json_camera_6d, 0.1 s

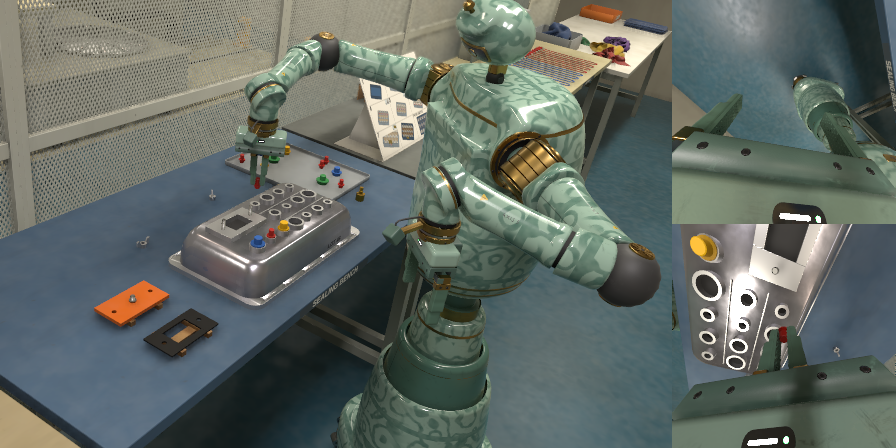R -183 -105 1550, -14 86 49, -99 -11 -8, 11. L 144 122 1130, -14 86 48, -22 -50 84, 110. Base. Camera 839, 15 -86 -48
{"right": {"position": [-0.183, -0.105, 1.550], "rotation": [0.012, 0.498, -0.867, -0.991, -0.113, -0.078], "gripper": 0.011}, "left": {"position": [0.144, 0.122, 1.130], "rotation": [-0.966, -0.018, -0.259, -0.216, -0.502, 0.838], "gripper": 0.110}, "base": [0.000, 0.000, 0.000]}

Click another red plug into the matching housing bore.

{"right": {"position": [-0.184, -0.082, 1.546], "rotation": [0.013, 0.490, -0.871, -0.989, -0.120, -0.082], "gripper": 0.000}, "left": {"position": [0.145, 0.122, 1.130], "rotation": [-0.966, -0.018, -0.260, -0.216, -0.502, 0.837], "gripper": 0.110}, "base": [0.000, 0.000, 0.000]}
